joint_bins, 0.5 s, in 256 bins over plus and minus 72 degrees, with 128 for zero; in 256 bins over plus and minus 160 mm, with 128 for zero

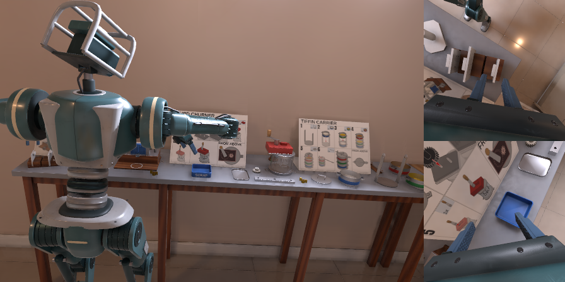R joints 72 59 -84 119 -132 98 110, 453 -321 125, 33 -41 -85, -77 -63 1, 88. L joints 70 68 -75 80 -90 98 -150, 428 454 112, -23 -8 -97, -32 95 0, 34. Torso joints 404. Base. Camera -921 -374 690, 94 -4 -35, -1 -100 8

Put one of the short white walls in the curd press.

128 128 128 128 128 128 128 203 127 128 128 127 128 126 127 78 128 128 128 128
